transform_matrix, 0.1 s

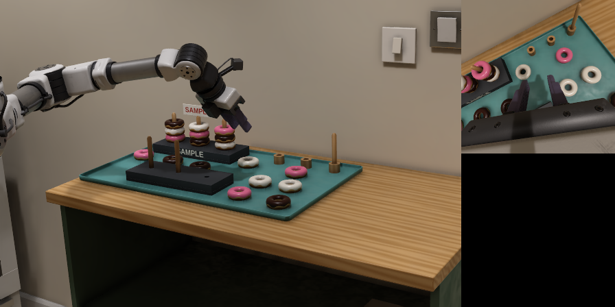R 866 -52 141, 61 2 -79, 3 -100 0, 36. Camera -260 -1463 624, 59 76 -29, 78 -62 -5
matrix: 0.790 0.033 0.613 0.866 0.024 -0.999 0.024 -0.052 0.613 -0.004 -0.790 0.141; gripper: 0.036

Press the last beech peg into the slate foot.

matrix: 0.786 -0.036 0.617 0.911 -0.027 -0.999 -0.024 -0.086 0.618 0.002 -0.786 0.132
